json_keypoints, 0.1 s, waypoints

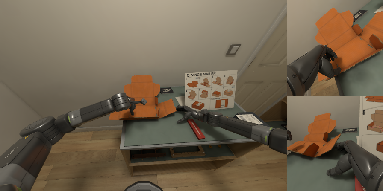R 531 -237 845, 1 78 -62, 99 9 14, 84, tips 15 -3 124, 21 96 126, 4 96 125, -13 97 122, -27 97 106. L 519 67 910, 5 -9 -100, -100 0 -5, 36, tips 15 -21 124, 21 -72 126, 4 -72 126, -13 -73 122, -27 -74 109. Base. Head 0 38. Camera 98 -2 1397, 76 0 -65, 0 -100 0
{"right": {"points": [528.9, -331.0, 919.8, 479.1, -242.1, 837.7, 582.1, -232.6, 852.0], "thumb": [14.6, -3.0, 124.5], "index": [20.8, 96.4, 125.7], "middle": [3.7, 96.5, 125.1], "ring": [-12.5, 96.6, 122.0], "little": [-27.4, 97.0, 105.8]}, "left": {"points": [513.0, 77.5, 1029.1, 490.6, 67.1, 908.4, 546.6, 66.9, 911.1], "thumb": [15.0, -21.0, 124.0], "index": [20.6, -72.0, 125.5], "middle": [3.9, -72.1, 125.6], "ring": [-12.9, -72.9, 121.6], "little": [-27.5, -74.4, 109.4]}, "base": [0.0, 0.0, 0.000], "head": [-0.002, 0.664]}

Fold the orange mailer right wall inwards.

{"right": {"points": [528.5, -330.3, 920.8, 479.9, -242.0, 837.7, 582.1, -232.9, 852.2], "thumb": [14.7, -2.9, 124.5], "index": [20.8, 96.6, 125.7], "middle": [3.7, 96.6, 125.1], "ring": [-12.5, 96.8, 122.0]}, "left": {"points": [586.4, 176.9, 1003.6, 550.9, 124.4, 897.9, 604.8, 136.8, 888.5], "thumb": [15.4, -21.2, 124.0], "index": [20.6, -72.1, 125.5], "ring": [-12.9, -73.0, 121.5], "little": [-27.9, -74.0, 109.2]}, "base": [0.0, 0.0, -0.001], "head": [-0.016, 0.660]}
